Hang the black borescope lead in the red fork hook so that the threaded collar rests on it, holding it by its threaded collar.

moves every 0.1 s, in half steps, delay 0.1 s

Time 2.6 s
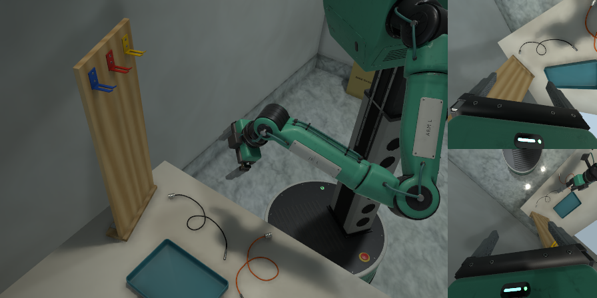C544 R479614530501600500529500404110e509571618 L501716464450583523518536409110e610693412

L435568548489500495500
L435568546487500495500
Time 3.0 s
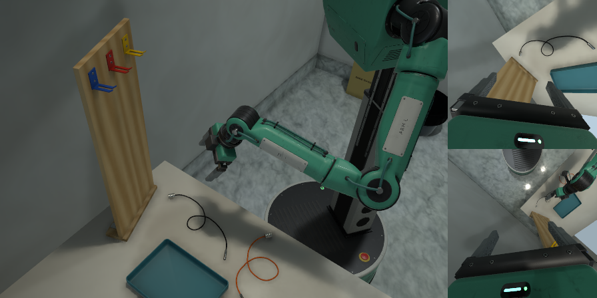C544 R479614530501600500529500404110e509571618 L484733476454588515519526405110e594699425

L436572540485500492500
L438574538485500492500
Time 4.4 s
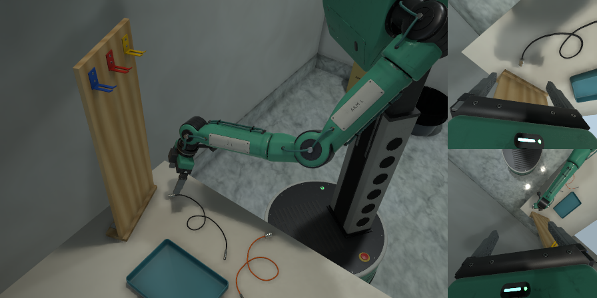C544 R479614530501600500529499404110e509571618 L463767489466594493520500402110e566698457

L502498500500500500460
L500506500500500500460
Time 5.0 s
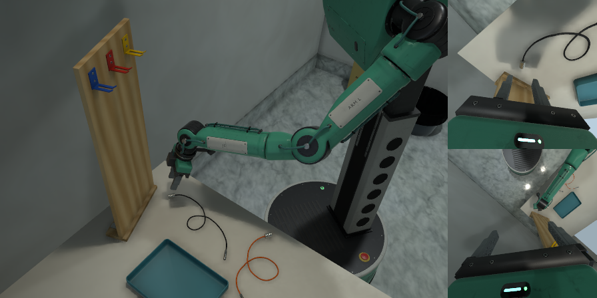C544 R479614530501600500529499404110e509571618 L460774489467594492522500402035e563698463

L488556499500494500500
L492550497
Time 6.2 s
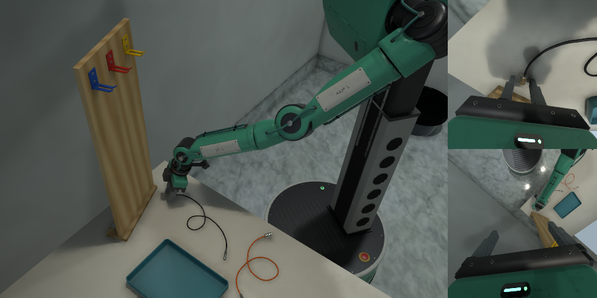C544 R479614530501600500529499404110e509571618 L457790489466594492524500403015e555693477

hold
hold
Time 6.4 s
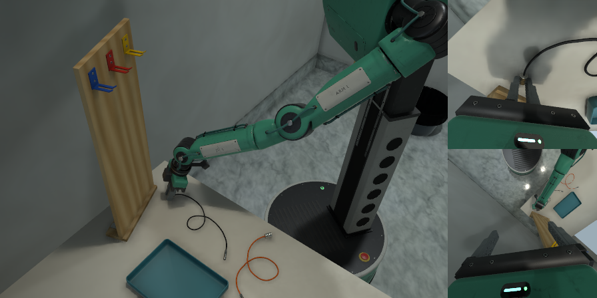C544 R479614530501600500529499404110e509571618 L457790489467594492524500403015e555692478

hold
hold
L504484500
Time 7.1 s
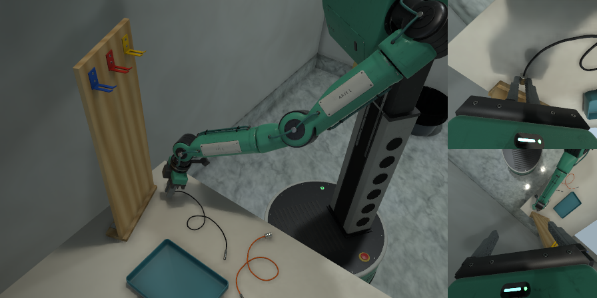C544 R479614530501600500529499404110e509571618 L457782489465593492524500403015e560696466

L499394488505512522500
L498388484505514528500
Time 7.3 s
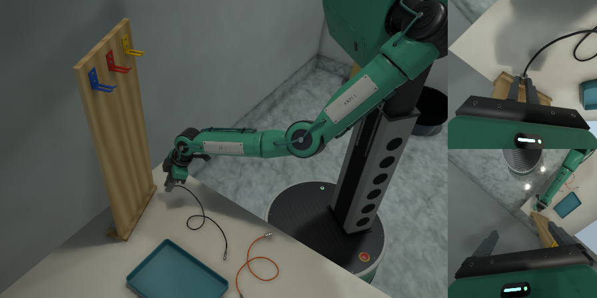C544 R479614530501600500529499404110e509571618 L456771487459591494520503402015e565698457

L496386480506514530500
L497386478506514530500
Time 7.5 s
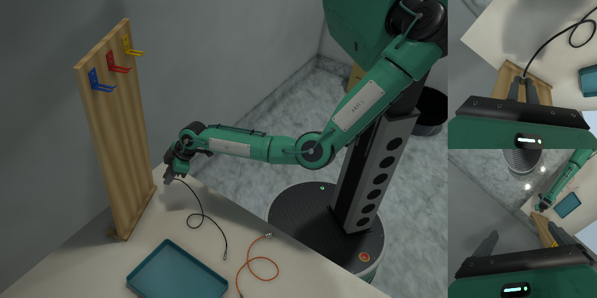C544 R479614530501600500529499404110e509571618 L456760486450586498515506401015e570698449

L497386478506514530500e530488430
L497386476506514530500
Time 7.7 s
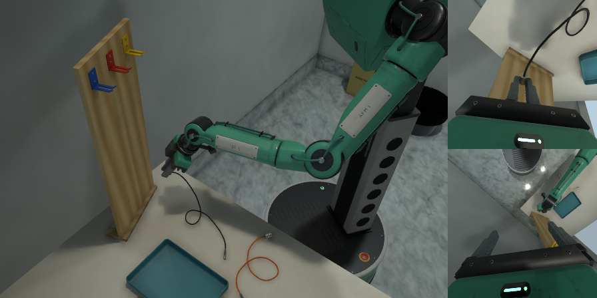C544 R479614530501600500529499404110e509571618 L456748483441581502509509401015e574698441

L497384474504514530500
L497384474504514532500
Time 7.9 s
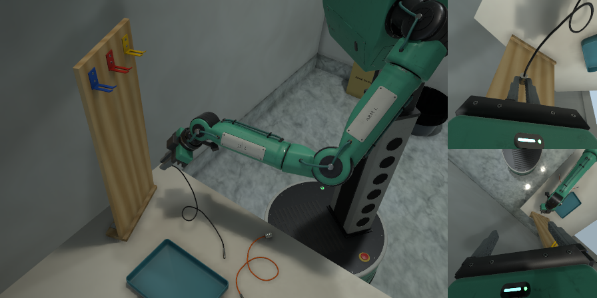C544 R479614530501600500529499404110e509571618 L456736480433574506503511401015e577696435

L497384474502512532500
L499384474502512532500
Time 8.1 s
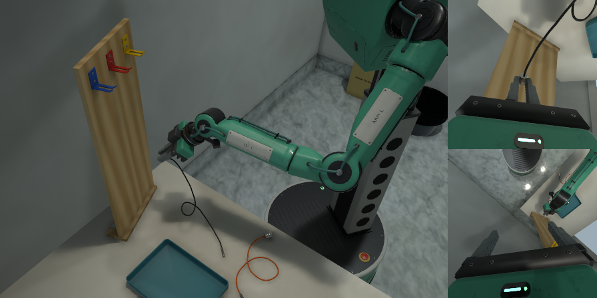C544 R479614530501600500529499404110e509571618 L455721477424564511496512401015e581694429

L499384476502512532500e516472452
L499384476502512532500
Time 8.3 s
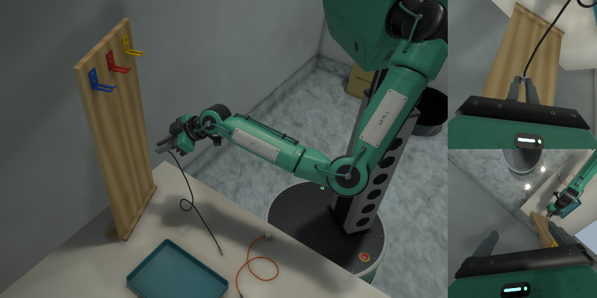C544 R479614530501600500529499404110e509571618 L455709474417554515490512401015e583692424

L499384478502510532500
L500382480502510532500
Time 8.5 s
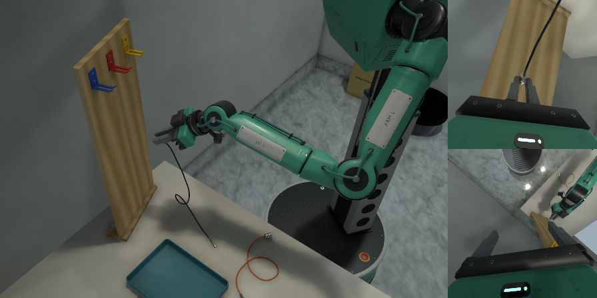C544 R479614530501600500529499404110e509571618 L455700472414547517486511402015e585689420

L500380482502510532500
L500380486502510532500
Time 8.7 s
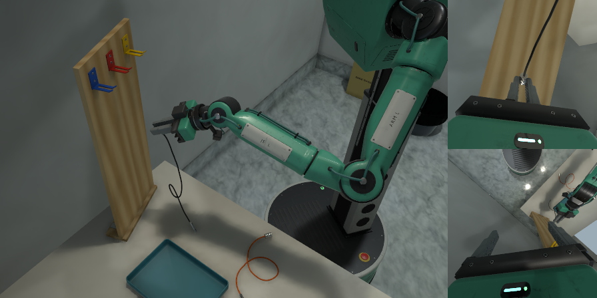C544 R479614530501600500529499404110e509571618 L455687470409537520482510402015e586687417

L501380488500508532500
L501380490500508532500
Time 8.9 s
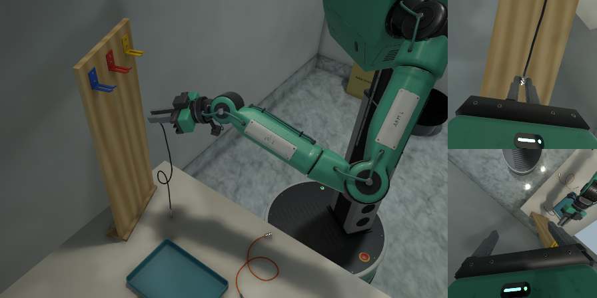C544 R479614530501600500529499404110e509571618 L455675468406526524477507403015e587684414

L501382492500508532500
L501390494501506528500e490472483
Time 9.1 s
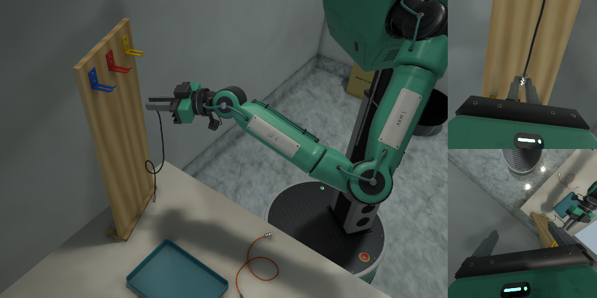C544 R479614530501600500529499404110e509571618 L455662467405515526474504404015e586682412

L502404498501504522500
L502422500500502516500
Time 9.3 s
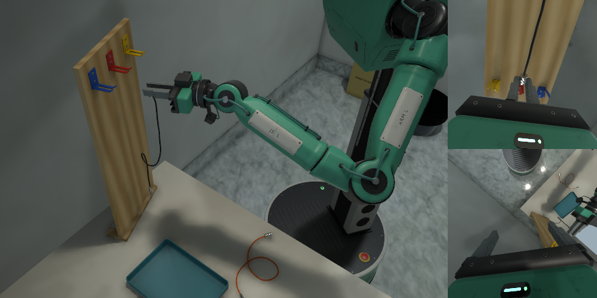C544 R479614530501600500529499404110e509571618 L455651466404506528472502404015e585679411

L502438502499502510500
L502452502
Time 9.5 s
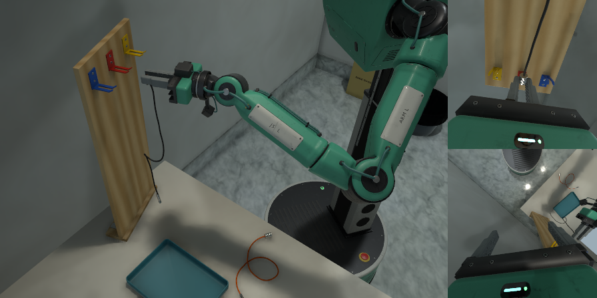C544 R479614530501600500529500404110e509571618 L455643466404501529471500404015e584677410

L502468502
L504482502
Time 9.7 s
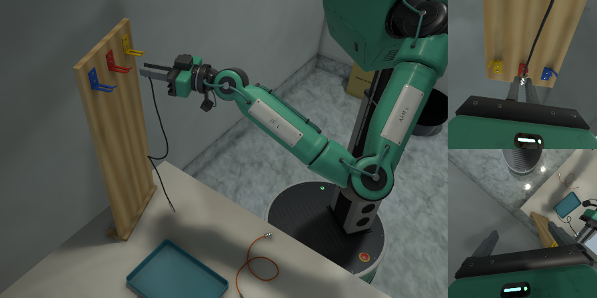C544 R479614530501600500529500404110e509571618 L455639466404500529471500404015e583675409

hold
hold
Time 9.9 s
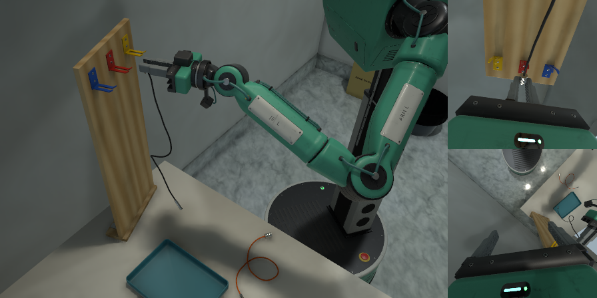C544 R479614530501600500529500404110e509571618 L455638466404500529471500404015e583675409

hold
hold
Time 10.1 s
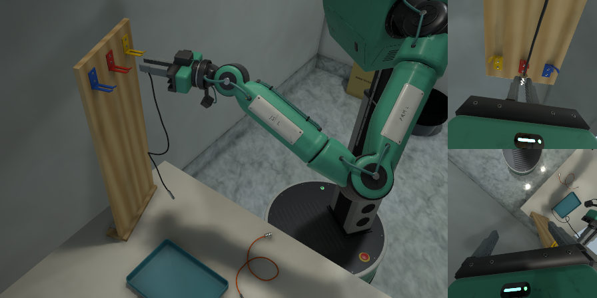C544 R479614530501600500529500404110e509571618 L455638466404500529471500404015e583675409

hold
hold
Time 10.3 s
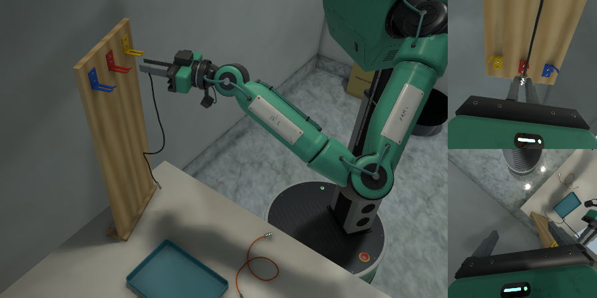C544 R479614530501600500529500404110e509571618 L455638466404500529471500404015e583675409

L504496503
hold
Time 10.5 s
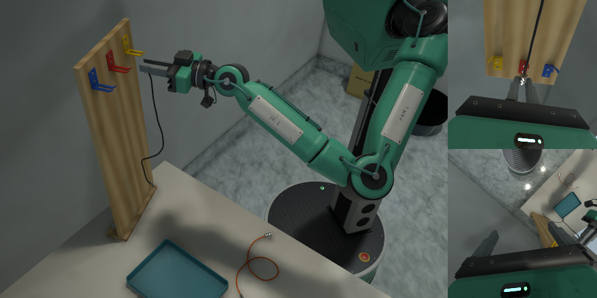C544 R479614530501600500529499404110e509571618 L455638466404500529471500404015e583675409

hold
hold
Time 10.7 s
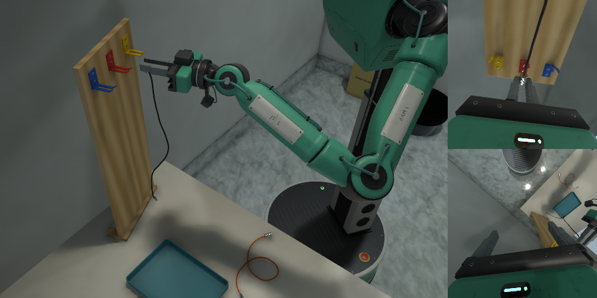C544 R479614530501600500529499404110e509571618 L455638466404500529471500404015e583675409

hold
hold
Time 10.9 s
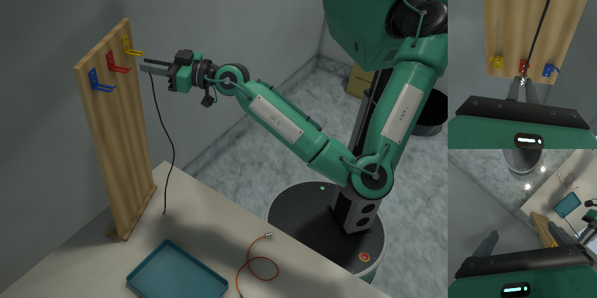C544 R479614530501600500529499404110e509571618 L455638466404500529471500404015e583675409

L502498502
hold
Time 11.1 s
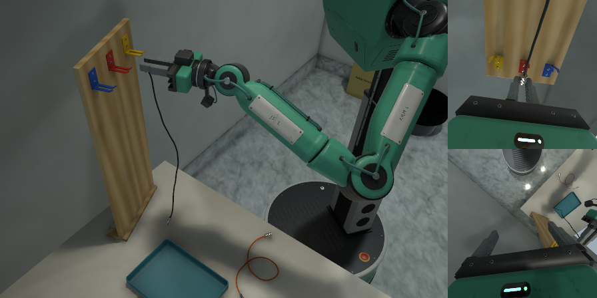C544 R479614530501600500529499404110e509571618 L455638466404500529471500404015e583675409

hold
hold
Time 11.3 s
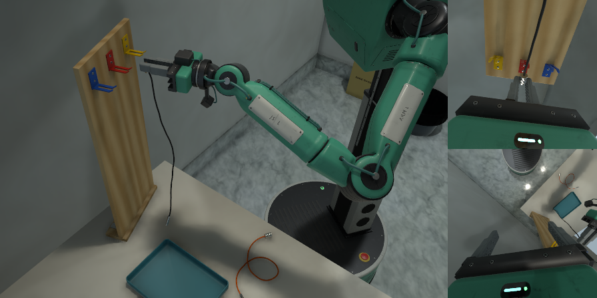C544 R479614530501600500529499404110e509571618 L455638466404500529471500404015e583675409

hold
hold
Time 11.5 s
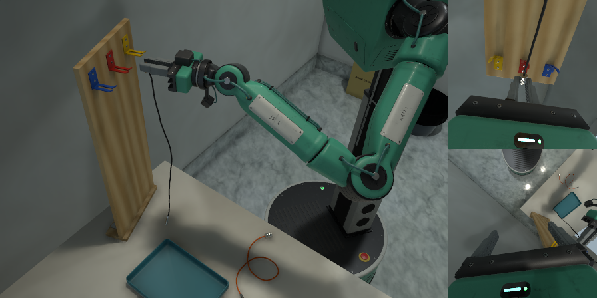C544 R479614530501600500529499404110e509571618 L455638466404500529471500404015e583675409

hold
hold
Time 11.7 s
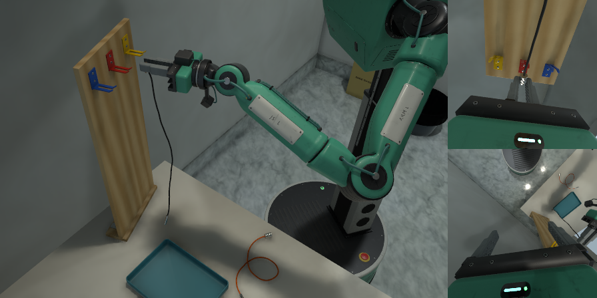C544 R479614530501600500529499404110e509571618 L455638466404500529471500404015e583675409

hold
hold
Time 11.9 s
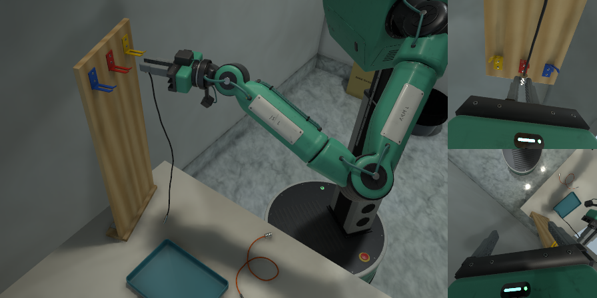C544 R479614530501600500529499404110e509571618 L455638466404500529471500404015e583675409

hold
L502498502
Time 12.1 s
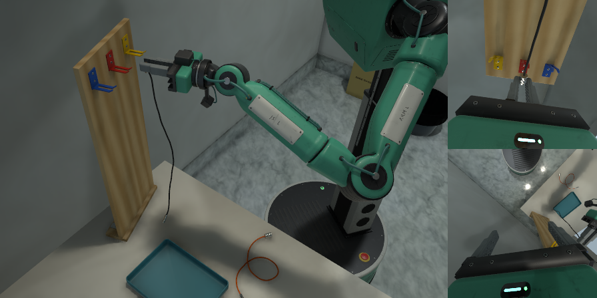C544 R479614530501600500529500404110e509571618 L455638466404500529471500404015e583675409

hold
hold
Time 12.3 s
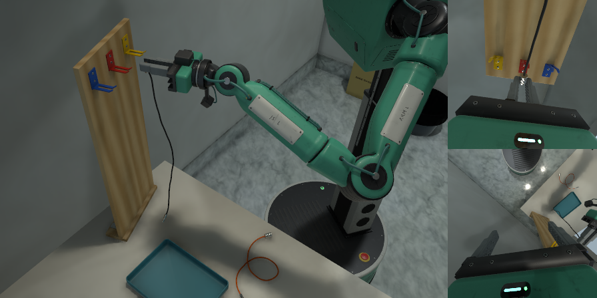C544 R479614530501600500529500404110e509571618 L455638466404500529471500404015e583675409

hold
hold
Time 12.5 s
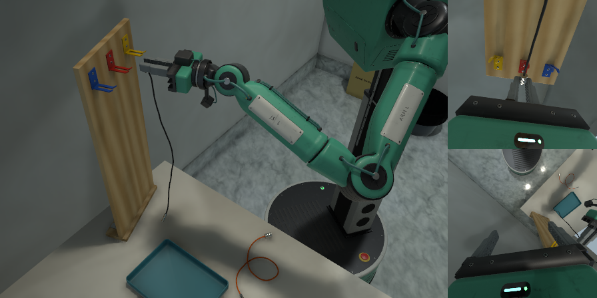C544 R479614530501600500529500404110e509571618 L455638466404500529471500404015e583675409

hold
hold
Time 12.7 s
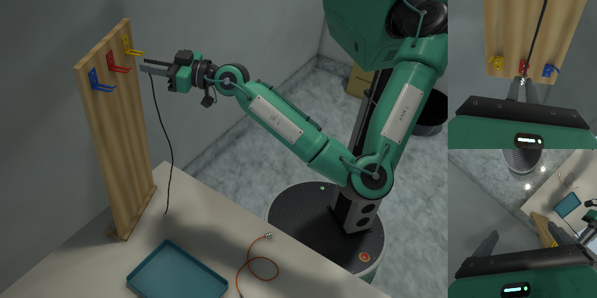C544 R479614530501600500529500404110e509571618 L455638466404500529471500404015e583675409

hold
hold
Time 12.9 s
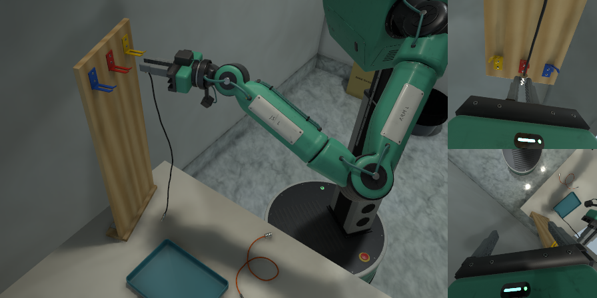C544 R479614530501600500529500404110e509571618 L455638466404500529471500404015e583675409

hold
hold
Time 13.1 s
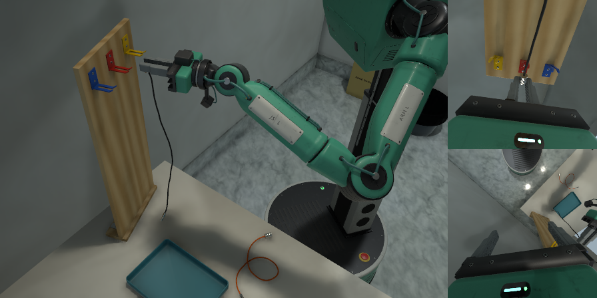C544 R479614530501600500529500404110e509571618 L455638466404500529471500404015e583675409

hold
hold
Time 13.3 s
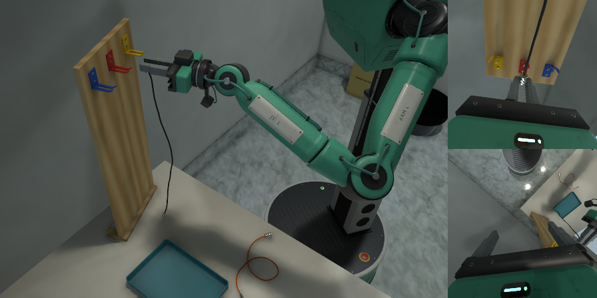C544 R479614530501600500529499404110e509571618 L455638466404500529471500404015e583675409

hold
hold
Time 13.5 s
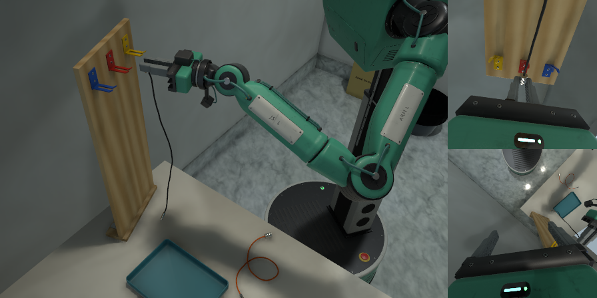C544 R479614530501600500529499404110e509571618 L455638466404500529471500404015e583675409

hold
hold
